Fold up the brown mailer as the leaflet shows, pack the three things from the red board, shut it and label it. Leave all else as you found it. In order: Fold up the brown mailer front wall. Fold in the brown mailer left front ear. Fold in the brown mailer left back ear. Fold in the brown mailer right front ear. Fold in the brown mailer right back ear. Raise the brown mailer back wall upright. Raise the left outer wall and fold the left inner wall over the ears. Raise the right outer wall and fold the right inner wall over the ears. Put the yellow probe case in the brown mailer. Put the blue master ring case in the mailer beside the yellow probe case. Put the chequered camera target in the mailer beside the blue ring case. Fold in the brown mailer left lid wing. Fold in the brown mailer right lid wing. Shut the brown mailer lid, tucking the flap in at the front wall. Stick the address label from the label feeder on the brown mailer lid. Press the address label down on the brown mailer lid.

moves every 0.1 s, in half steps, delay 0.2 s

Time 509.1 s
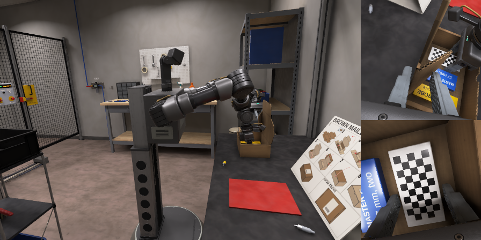C513 R597616512517598497480500402064e565514467 L624578543499565424400500502023e578526643

L510502492
L504502498500498500530
L496502507500492500500
R499502502 L490502519500482500540
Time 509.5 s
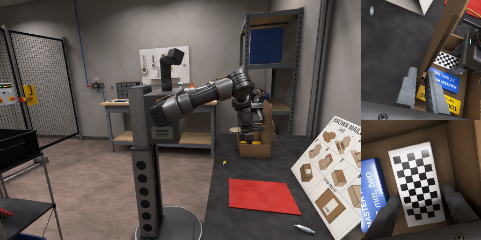C513 R597616512517598497480500402064e565514467 L625578542498565424400500502014e580526640

R499466502 L491500539498474499537
R500422500 L491500554500470500520e467500564
R498396499 L482500563506470499500e463488559
R497396493498498499497 L471502565511476498490
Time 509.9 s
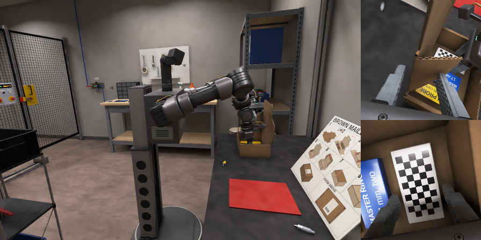C513 R597612512517598497480500402064e564512467 L624578547509564424401500489054e577527647

R500414471499490490497 L453508546521490497500
R504436447501482484500 L438512524528504497492
R503458430502478479500 L430514509534510496500
R504472421502476475500e458478412 L427516502537512495491
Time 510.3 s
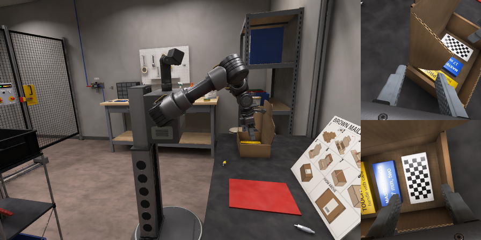C513 R597592509522597497485501401061e557499463 L616579559520572433403504476038e570524658

R503476423500474474500 L430518494537512495500
R501476426500474474496 L435522483535512497489
R504478428502476475500 L440528460535512497500e527444401
R507480428502476475500 L447532439535512497492
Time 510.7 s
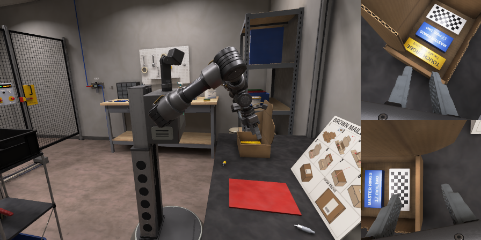C513 R597585493539592504504502400057e548493444 L601583559518586451402513486021e569514653

R516482432502474475500 L452536425533510498500
R527484441504474476500 L453538423531510497494
R540488454507474478500 L463544437526508498500
R549490465507472478500e464554431 L474546456518506498500
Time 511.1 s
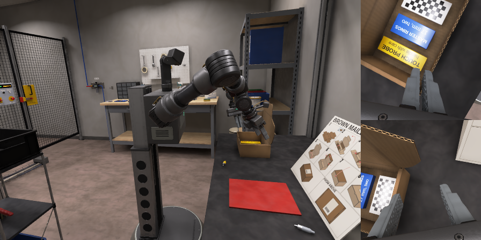C513 R600581478554583514523501403057e536498422 L590590546517595472402517498000e576505628

R558492471507472478500e472554445 L487538477
R563494474508472481500e481554456 L496524492
R566496477509470479500e488558463 L499518502500500500500
R560494478509472479500e495548475 L499516502
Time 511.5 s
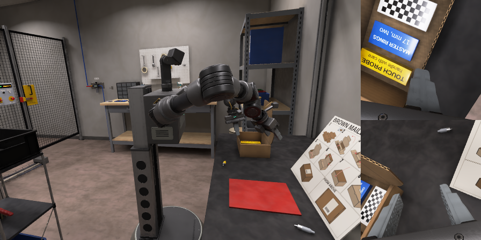C513 R611579470562573530542501409057e528509407 L585598538518597482402519504000e579505606

R538496482506484487500
L499516502
hold
hold
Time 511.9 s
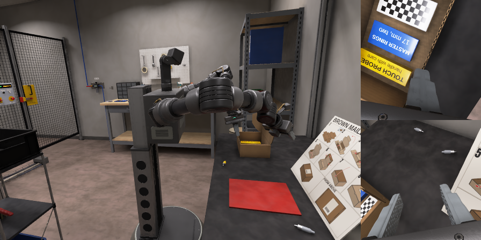C513 R621578466563564543556500417057e527518402 L585599538519597483402520503000e579505605

hold
hold
R504502501
hold
hold
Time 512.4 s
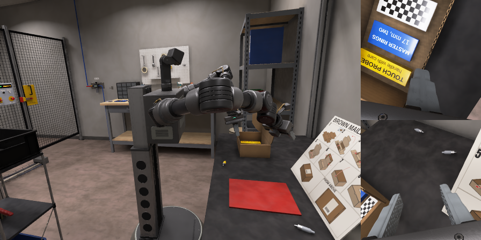C513 R620578466564564543556500417057e527518402 L585599538519597483402520504000e579505605

hold
R505502532500486500505
R504502563500474500510
R486502558500476500500
R463502538499486502508
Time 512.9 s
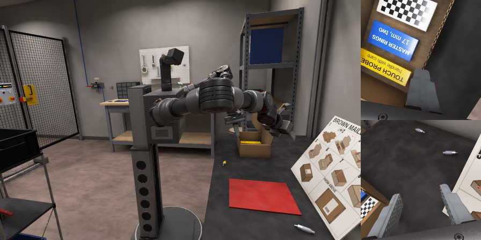C513 R621578469562564545559500419057e528518403 L585599538519597483402520504000e579505605

R453500534502492501500 L499516502
R461500541502496501504
R476502551500494500500e511490512
R491500561500488500500e523488523
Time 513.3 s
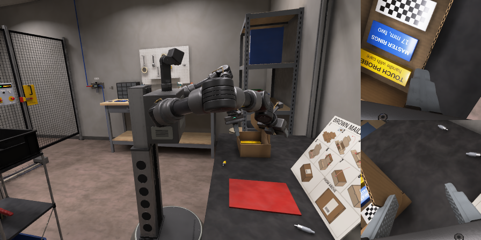C513 R615578478556564552568500427070e529518403 L585599538519597483402520504000e579505605

R507500562502480501500e533494529
R519500558502472501500
R526500551500466500500
R527500542500466500482
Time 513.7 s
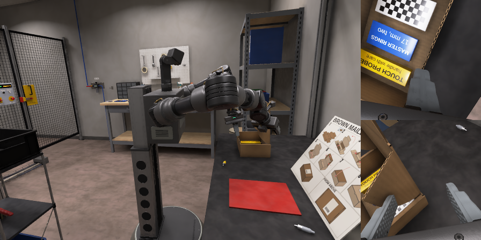C513 R612578490551565557575500433074e534516408 L585599538519597483402520504000e579505605

R515502536502472501500
R499502531502478501465
R492502526501484498500
R496502521501486498472
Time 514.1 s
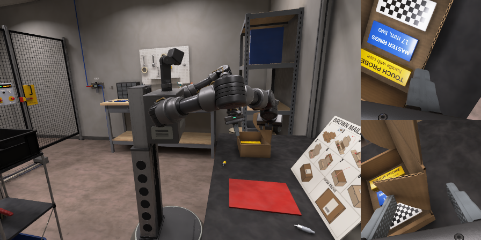C513 R616578499536565567588500453069e542518415 L585599538519597483402520504000e579505605

R503502517500492500500
R513502513499498502490
R518502509500500500485
R517502507
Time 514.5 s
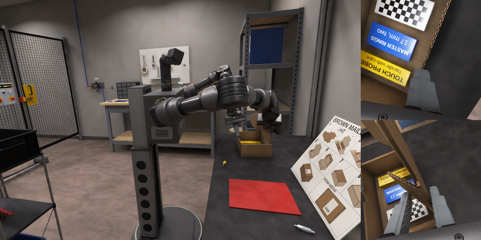C513 R615578503529564571593500462028e544518417 L585599538519597483402520504000e579505605

R511502505
R505502503499502502530
R494502498499508502500
R484502487500516500540
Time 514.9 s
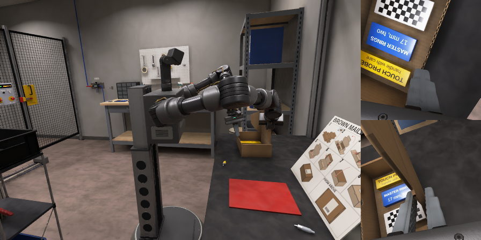C513 R618578504529564571593500463014e546518419 L585599538519597483402520503000e579505605

R478502468500526500500
R474502452502532501500e455492456
R474502430502532501500
R475500419500528500500
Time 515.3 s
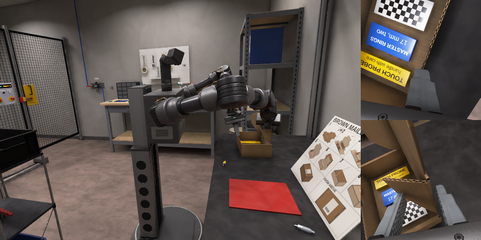C513 R615578501536565567588500453052e542518415 L585599538519597482402520504000e579505605

R483502443500516500500
hold
R503504499499500502500
hold
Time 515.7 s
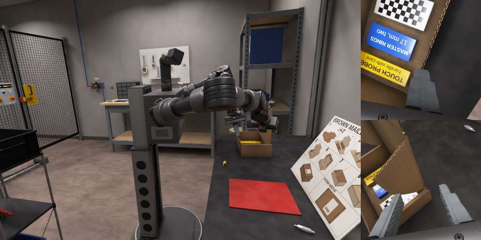C513 R609578487549564560578500437054e530518405 L585599538519597483402520504000e579505605

hold
hold
R493506496508518527500 L506470499502500497510
R484512492518536553500 L512426493502502489521
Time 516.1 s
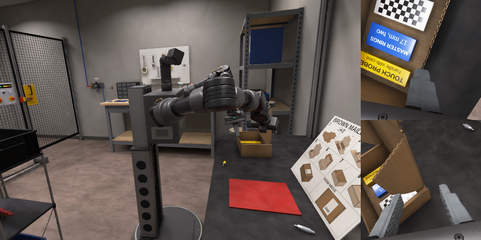C513 R609578487548564560578500437054e530518405 L585599538519597482402520504000e579505605

R479510491521542562500e507486512 L520394487501502477500e452420492
R475508491523542563500e508490510 L523388487502502468518e444414482
R476508493521544562500 L524388485503502466500e442422479
R480512494520546564503 L527390482503502466515
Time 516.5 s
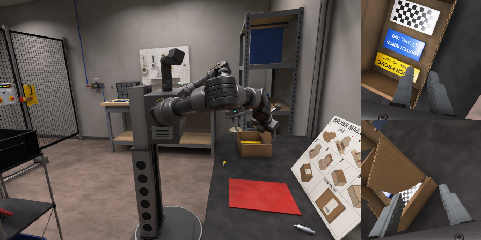C513 R607580486539571558559529424054e531516406 L588586536527595483404529505021e573495604

R482514498520548561500 L528392483504502464500
R483514503516552559506 L530390484504502464516
R484516509514556555500 L527388484504502464500
R487516516512560551504 L528390483504502464513e436448477
